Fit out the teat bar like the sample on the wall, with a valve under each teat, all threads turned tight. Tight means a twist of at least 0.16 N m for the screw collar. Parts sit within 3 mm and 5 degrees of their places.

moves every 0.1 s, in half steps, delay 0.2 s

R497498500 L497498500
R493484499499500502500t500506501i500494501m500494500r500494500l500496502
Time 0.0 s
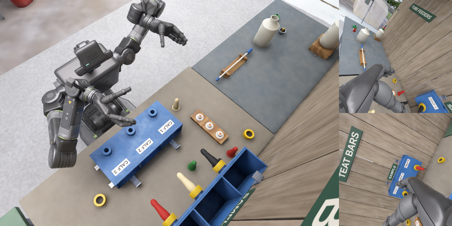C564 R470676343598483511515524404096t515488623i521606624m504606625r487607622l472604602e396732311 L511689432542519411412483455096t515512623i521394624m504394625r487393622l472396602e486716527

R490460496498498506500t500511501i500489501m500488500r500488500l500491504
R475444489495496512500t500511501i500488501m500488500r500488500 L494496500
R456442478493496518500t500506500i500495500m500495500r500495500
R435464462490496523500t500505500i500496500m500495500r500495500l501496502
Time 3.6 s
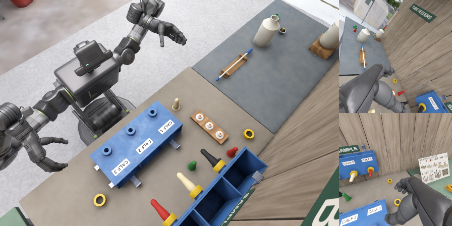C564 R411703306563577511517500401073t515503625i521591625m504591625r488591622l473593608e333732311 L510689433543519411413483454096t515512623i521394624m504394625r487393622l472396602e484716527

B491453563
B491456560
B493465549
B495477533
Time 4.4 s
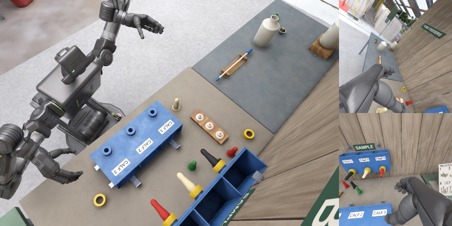C564 R422704298559576527541500409073t515503625i521591625m504591625r488591622l473593608e347732284 L486688446564519425427483433096t515512623i521394624m504394625r487393622l472396602e437717532

R495500496
hold
hold
hold
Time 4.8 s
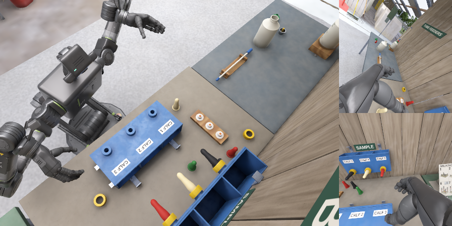C564 R423704299559577526541500409073t515503625i521591625m504591625r488591622l473593608e347732284 L487689447564519425427483434096t515512623i521394624m504394625r487393622l472396602e438716532

Rl500499500
Rt500499500i500501500m500498500
Rt500496500i498505501m500484495r500492499l500498501
Rt500491500i496510500m501462478r500470490l502479503
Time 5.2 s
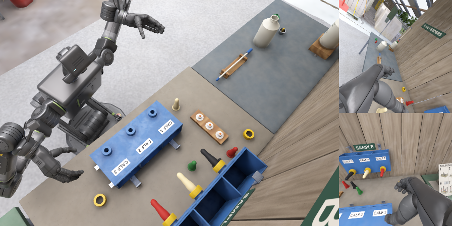C564 R422704299559577526541500409073t515503625i521591625m504591625r488591622l473592608e347732284 L487688446564519425427483434096t515512623i521394624m504394625r487393622l472396602e438716532

Rt500488499i495512499m502458461r502453467l506454489
Rt500489498i496509498m502471459r503459454l507448463
Rr502479456l504469452
Rr501495475l501493464
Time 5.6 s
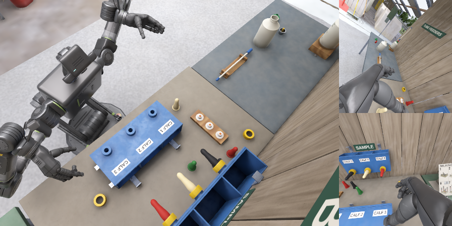C564 R422704299559577526541500409069t515494625i517601625m505555604r488561610l475569610e347732284 L487688446564519425427483434096t515512623i521394624m504394625r487393622l472396602e438716532

Rm500499494l500502486
Rm500500496
Rl500500498 Lm500502500
Rl500501497 Li498500500m500519499r500511501l500502501
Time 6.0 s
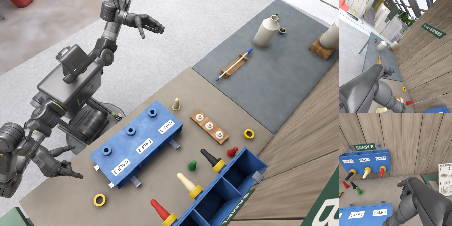C564 R422704299559577526541500409072t515488623i515606624m506544577r490540567l479538562e347732284 L487688446564519425427483434096t515512623i521394624m504394625r487393622l472396602e438716532

Rl500501498 Li496500500m500544485r500542494l502524507
Li495500500m502556462r502564467l506554496
Lm502542456r503552448l507562468
Li498500500m502519468r502525456l504539454
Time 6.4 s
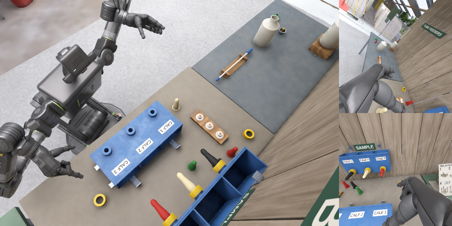C564 R422704299559577526541500409072t515488623i515606624m506544575r490540567l479539560e347732284 L487688446564519425427483434092t515512623i519394624m504415623r487409622l472402605e438716532

Ll502512462
Lm500501494r500500495
Lm500500495r500499495l501499494
Lr500500498l500500498
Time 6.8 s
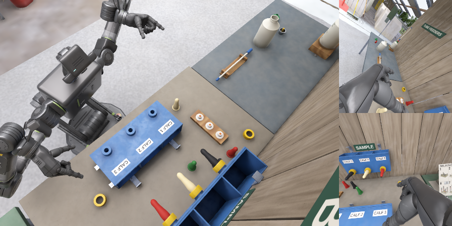C564 R422704299559577526541500409072t515488623i515606624m506544575r490540567l479539560e347732284 L487688446564519425427483434071t515512623i516395624m506457579r490461571l478462565e438716532

L503500503r500500498
L509500508499500502500r500500498
L515502513497500503500r500500498e503514505
L522504517496500505500e502518507
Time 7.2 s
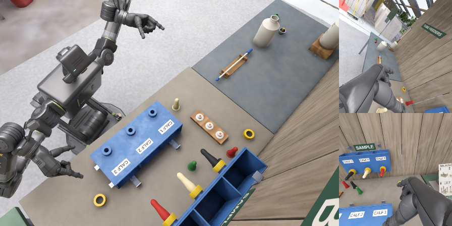C564 R422704299559577526541500409072t515488623i515606624m506544575r490540567l479539560e347732284 L487688447564519425427483434072t515512623i516395624m506456574r490460568l479461560e438716532

L528506522496500505500r500500499e503522508
L536508526495500506500e509528508
L543512527495502509500e512532508
L549518526494502510500e515538507
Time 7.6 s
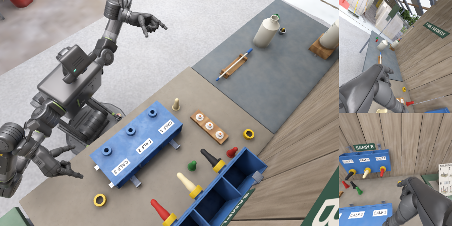C564 R422704299559577526541500409072t515488623i515606624m506544575r490540567l479539560e347732284 L491690450563519425427480434072t515512623i516395624m506457574r490460566l478461560e439720533

L554522526495504509500e518542507
L558528524495504509500e522546506
L563534523496506510500e526546501
L566542515495508512500e528548498
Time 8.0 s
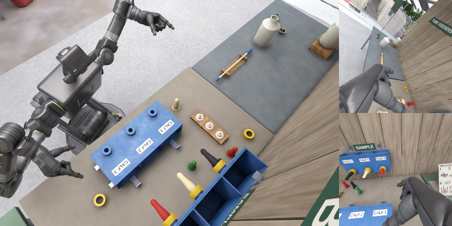C564 R422704299559577526541500409072t515488623i515606624m506544575r490540567l479539560e347732284 L499692454561519423428473436072t515512623i516395624m506457574r490460566l478461560e442727534

L570546508496510510500e535550493
L571552498499510510500e538546490
L570556487502512510500e542544486
L571562477504514511500e544540480
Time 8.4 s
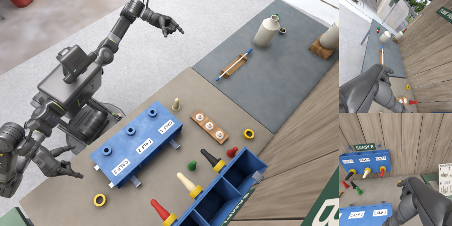C564 R422704299559577526541500409072t515488623i515606624m506544575r490540567l479539560e347732284 L514701458554521419426465442072t515512623i516395624m506457574r490460566l478461560e448737534

L570566463505516510500e548542475
Re495498503 L566568451508518507500e549534471
L560568441512520505500e550528467
L553566430514522502500e553522461
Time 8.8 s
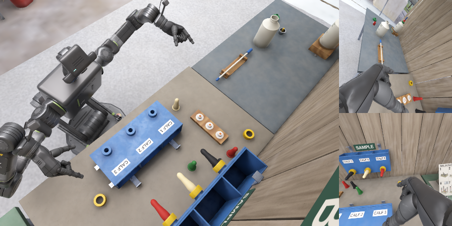C564 R423704299559577526541500409072t515488623i515606624m506544575r490540567l479539560e347732284 L526712455546526415424461448072t515512623i516395624m506457574r490460566l478461560e457745530

L547564424516522500500e551512457
L543564418520522499500e552508452
L534558415521522497500e548502454
L527558415524522494500e545498454
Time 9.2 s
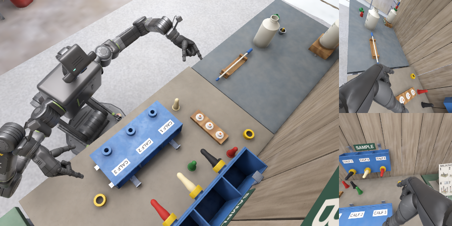C564 R423704299559577526541500409072t515488623i515606624m506544575r490540567l479539560e346732284 L538726442532534412418463456072t515512623i516395624m506457574r490460566l478461560e467750523

L524554418525520493500e543492450
L520548422525520493500e537486455
L514544430525520490500e532482457
L511542435526518488500e530480457
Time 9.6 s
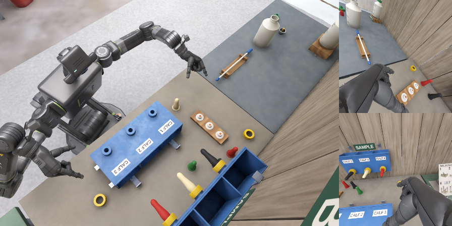C564 R423704299559577526541500409072t515488623i515606624m506544575r490540567l479539560e347732284 L546741423518549415410473466072t515512623i516395624m506457574r490460566l478461560e477750513

L512536441526516488500e527478457
L509528450523514488500e522476463
L507526458522514490500e518478468
L508522467520512489500e515478471
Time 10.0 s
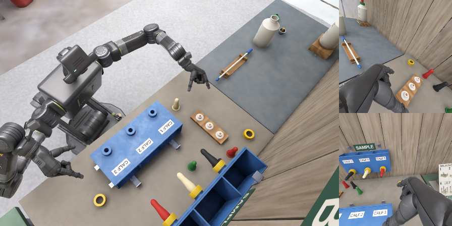C564 R423704299559577526541500409072t515488623i515606624m506544575r490540567l479539560e347732284 L548750410511563423405484474072t515512623i516395624m506457574r490460566l478461560e483746505

L507516471519510490500e511480475
L504514480516508490500e510480477
L503508484512506492500e506486484
L502506491508504494500e505492488
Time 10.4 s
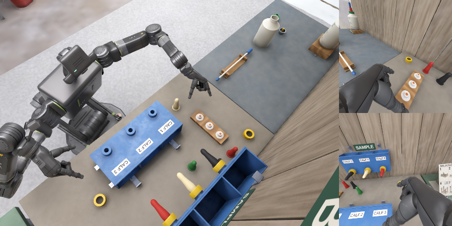C564 R423704299559577526541500409072t515488623i515606624m506544575r490540567l479539560e347732284 L550755403509573432402495481072t515512623i516395624m506457574r490460566l478461560e486741499

L501502496505502497500e502496494
hold
L500498500
hold
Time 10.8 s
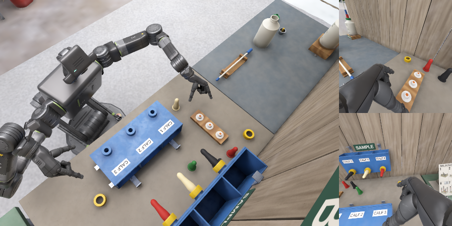C564 R422704299559577526541500409072t515488623i515606624m506544575r490540567l479539560e347732284 L551757400510577437401500484072t515512623i516395624m506457574r490460566l478461560e487739496

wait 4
L496496502
hold
L497494503
hold
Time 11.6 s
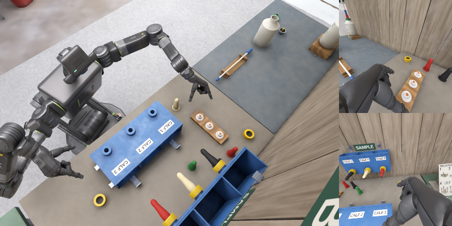C564 R423704299559577526541500409072t515488623i515606624m506544575r490540567l479539560e347732284 L551757400510577437401500484072t515512623i516395624m506457574r490460566l478461560e487739496

hold
L498516499t500499500i500501500
L500538494t500494502i500506502
L499558492t500489501i500511501
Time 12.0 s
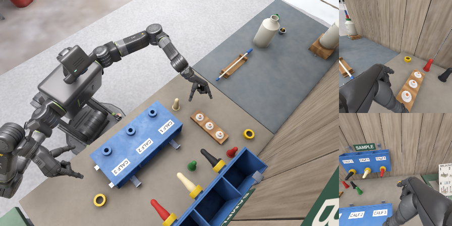C564 R423704299559577526541500409072t515488623i515606624m506544575r490540567l479539560e347732284 L551757400510577437401500484072t515512623i516395624m506457574r490460566l478461560e487739496

L501562490t500485501i500515501
L499552492i500512500
L498538496t500490500i500510500
L498518499t500488500i500512500
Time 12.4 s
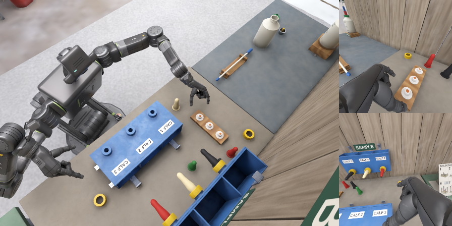C564 R423704299559577526541500409072t515488623i515606624m506544575r490540567l479539560e347732284 L551768398510577437401500484051t515499625i516409626m506457574r490460566l478461560e487743496

Lt500487500i500512500
Lt500489500i500511500
Lt500491500i500505500
Lt500498500i500504500
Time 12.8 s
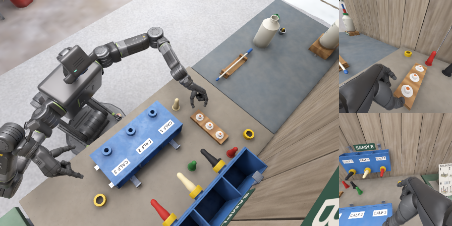C564 R422704299559577526541500409072t515488623i515606624m506544575r490540567l479539560e347732284 L551772398510577437401500484031t515485625i516422626m506457574r490460566l478461560e488745496

Lt500498500i499502500
Lt500498499i500505499
L499502492t500498500i500501500
L503512476
L506524463
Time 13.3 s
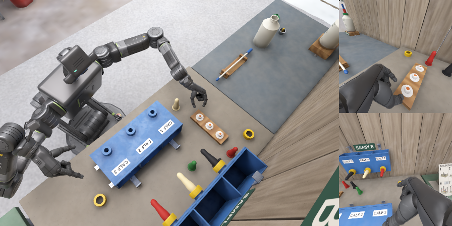C564 R423704299559577526541500409072t515488623i515606624m506544575r490540567l479539560e347732284 L552772398510577437401500484022t515479624i515429625m506457574r490460566l478461560e488745496

L508530457
L507528461
L504524471
L502518486
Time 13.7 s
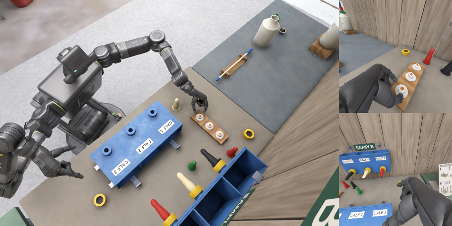C564 R423704299559577526541500409072t515488623i515606624m506544575r490540567l479539560e347732284 L553777390510577437401500484022t515479625i516428626m506457574r490460566l478461560e490746490

L499514492
L500508497
L500504500
hold
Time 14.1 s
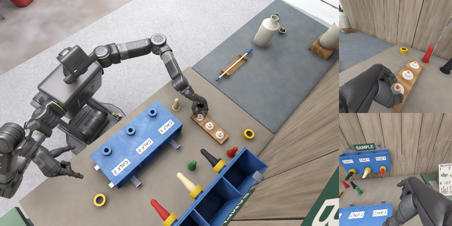C564 R422704299559577526541500409072t515488623i515606624m506544575r490540567l479539560e347732284 L554781387510577437401500484022t515479625i516428626m506457574r490460566l478461560e492748486

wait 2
L497498503t500494500i500505500
hold
Li499506500
Lt500495500i500506500
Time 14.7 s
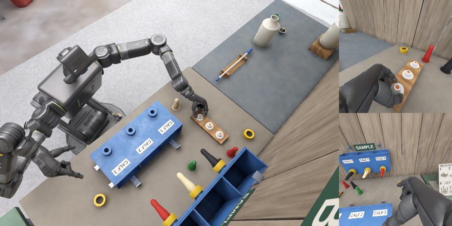C564 R422704299559577526541500409072t515488623i515606624m506544575r490540567l479539560e347732284 L554782387510577437401500484020t515478625i516428626m506457574r490460566l478461560e492748486

Lt500495500i500506500
L499498502i500506500
Lt500498499i500504499
Lt500492497i501509497m500500498r500499499l501500499
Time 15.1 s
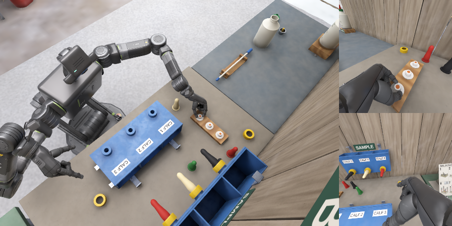C564 R422704299559577526541500409072t515488623i515606624m506544575r490540567l479539560e347732284 L554782387510577437401500484010t515471625i516435626m506457574r490460566l478461560e492748486

Lt501486495i502513495m500500497r500500497l501500497
Lt501485495i502514495m500500497
Lt501485496m500500497r500500497l501500497
Lm500500497r500500497l501500497
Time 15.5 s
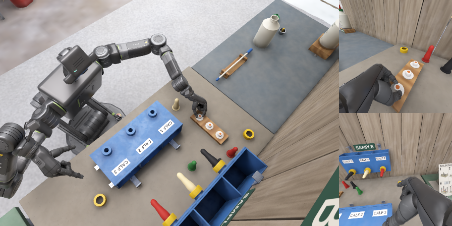C564 R423704299559577526541500409072t515488623i515606624m506544575r490540567l479539560e347732284 L554782387510577437401500484009t515470624i515437625m506456572r490460564l479461558e492748486

Lm500500497
L499486502m500500497r500500497l500500498e500488497
L499468502m500500497r500499497l500500498
L487444502498502499500
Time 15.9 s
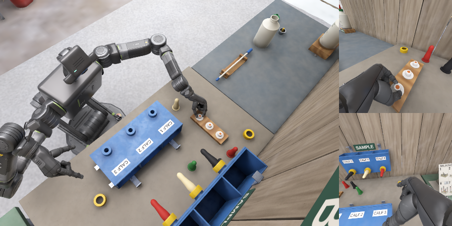C564 R422704299559577526541500409072t515488623i515606624m506544575r490540567l479539560e347732284 L554782387510577437401500484009t515470624i515438625m506456569r490460561l479461555e492748486

L469428505500506500500m500500497r500499498l500499498
L444422510500512500500
L422428514500516500500
L402440515500520500500m500499498r500499499l500499499
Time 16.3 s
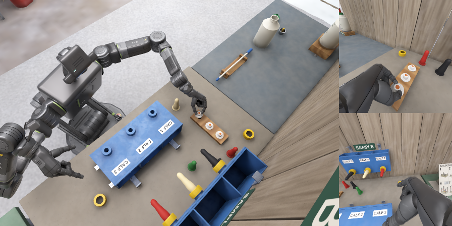C564 R423704299559577526541500409072t515488623i515606624m506544575r490540567l479539560e347732284 L550771387509577437401500486009t515470624i515437625m506456565r490460558l479460552e491744487

L395448514500524500500
L391454516500526500500
L388460516500526500500r499499499l500499499e477486541
L386464515500524500500e478486537
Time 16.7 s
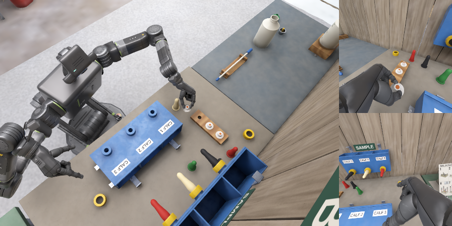C564 R422704299559577526541500409072t515488623i515606624m506544575r490540567l479539560e346732284 L531760390500577436400501500009t515470624i515437625m506455563r490459557l478459551e487740495

L386468515500524503500e480486533
L389470515500522503500
L395474514500518500500
L413480512500514500500
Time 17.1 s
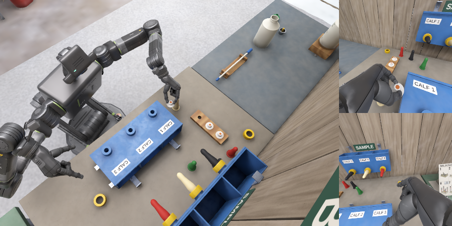C564 R422704299559577526541500409072t515488623i515606624m506544575r490540567l479539560e347732284 L508753393490577437401500516009t515470624i515437625m506455563r490458556l478458551e483738503

L437486509
L461492506500506503500
L479494503
L490496502
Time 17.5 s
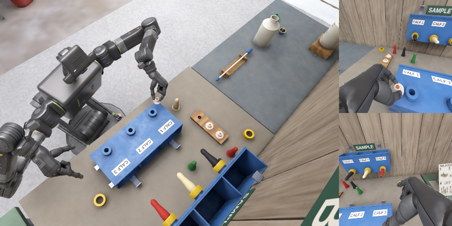C564 R422704299559577526541500409072t515488623i515606624m506544575r490540567l479539560e347732284 L493750394485577438403501524009t515470624i515437625m506455563r490458556l478458551e480736506

hold
hold
hold
L496500489
L491502474
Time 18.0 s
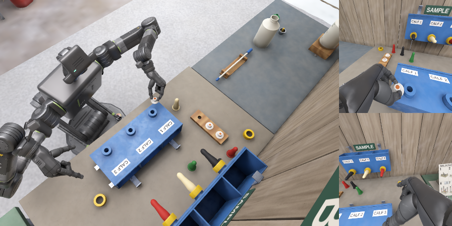C564 R423704299559577526541500409072t515488623i515606624m506544575r490540567l479539560e347732284 L490749394484577438403500525009t515470624i515437625m506455563r490458556l478458551e480736506

L487502457
L485502450e525480447
L487504454
L487504463
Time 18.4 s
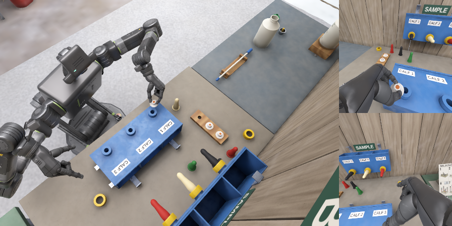C564 R423704299559577526541500409072t515488623i515606624m506544575r490540567l479539560e347732284 L489750388484577438403500525009t515470624i515437625m506455563r490458556l478458551e483735502

L493506478
L496508489
L498510499
L499512502
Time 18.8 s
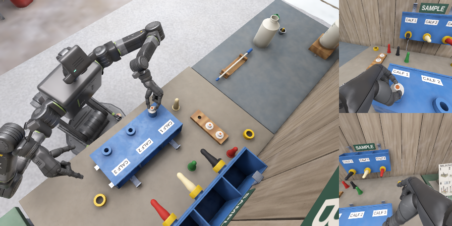C564 R422704299559577526541500409072t515488623i515606624m506544575r490540567l479539560e347732284 L487751381484577438403500525009t515470624i515437625m506455563r490458556l478458551e487732494

L499514502
L499516502
L499518502
L500516503
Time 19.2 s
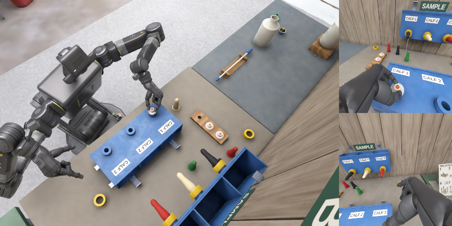C564 R422704299559577526541500409072t515488623i515606624m506544575r490540567l479539560e347732284 L487754381484577438403500525009t515470624i515437625m506455563r490458556l478458551e487733493

L497510503
L499502502
hold
hold
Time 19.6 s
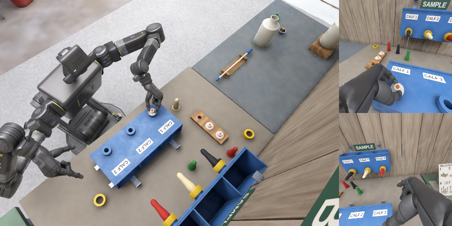C564 R422704299559577526541500409072t515488623i515606624m506544575r490540567l479539560e347732284 L487757381484577438403500525009t515470624i515437625m506455563r490458556l478458551e487735493

L499500502t501493498i501507498
L499498502t499500500i500500501
Lt500501500i500499500
L499494502t500502500i500499500
L500484503t500502500i500498499
L506472502500498500500t500503500i500498500
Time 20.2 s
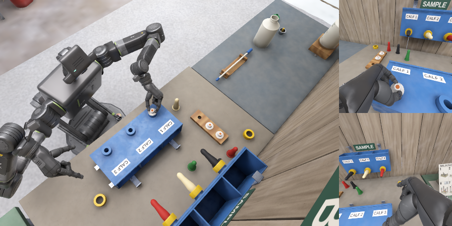C564 R422704299559577526541500409072t515488623i515606624m506544575r490540567l479539560e347732284 L487757381484577438403500525011t515472624i515436626m506455563r490458556l478458551e487735493

L527460502500496500500t500506500i500493500m500501504r500500503l500501503
L553458503500492500500r500501504
L585470505498488499500m500500506r501503505l501502506e497494500
L605492507498486499500m500500506r500501506l501501504e499504504
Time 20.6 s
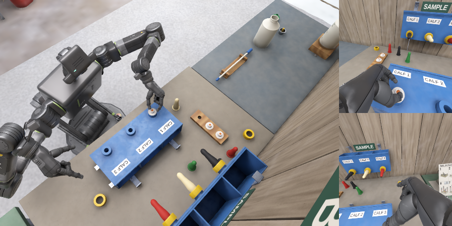C564 R422704299559577526541500409072t515488623i515606624m506544575r490540567l479539560e347732284 L490751381485577438403500524018t515476624i515431625m506456565r490458558l478459552e487733493

L615512508497482500500m500500506l500500503
L615524508497480500500m500500502r500499503l500500502
L615532508498478499500m500500502r500500502
L614534506498478499500m500500502r500500502
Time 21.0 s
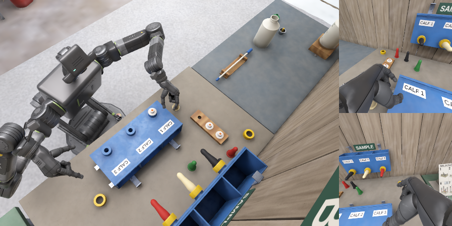C564 R422704299559577526541500409072t515488623i515606624m506544575r490540567l479539560e346732284 L511751382491576436401500513022t515479624i515428625m506456572r490460564l478460557e487734493

L611540507498480499500l501500501
L610542505498480499500e512516474
L608544504498480499500e512514471
L608544504498480499500l500501501
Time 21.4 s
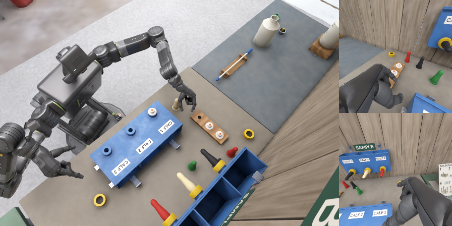C564 R423704299559577526541500409072t515488623i515606624m506544575r490540567l479539560e346732284 L535758383500576435400500500022t515479624i515428625m506456574r490460566l479460558e489738490

L600544504498484499500
L591542505498486499500
L570534505498490499500
L547522501498494499500
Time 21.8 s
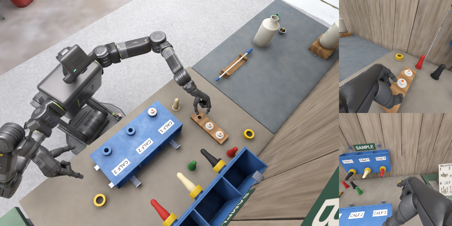C564 R423704299559577526541500409072t515488623i515606624m506544575r490540567l479539560e346732284 L556768384508576435401500488022t515479624i515428625m506456574r490460566l479461559e492741484

L523508501
hold
hold
hold
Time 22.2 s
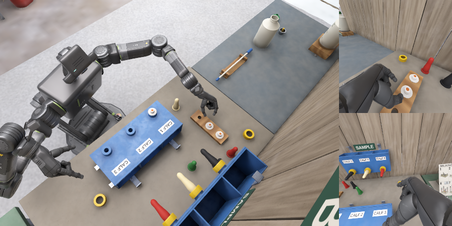C564 R423704299559577526541500409072t515488623i515606624m506544575r490540567l479539560e346732284 L565772385511575435401500484022t515479624i515428625m506456574r490460566l478461560e493744479

hold
L500510484
L502520467
L504530456
L506530457
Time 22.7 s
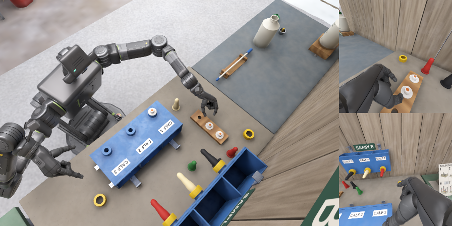C564 R422704299559577526541500409072t515488623i515606624m506544575r490540567l479539560e346732284 L565772384511575435401500484022t515479624i515428625m506456574r490460566l478461560e493744478

L503526466
L500522479
L501516490
L501512496
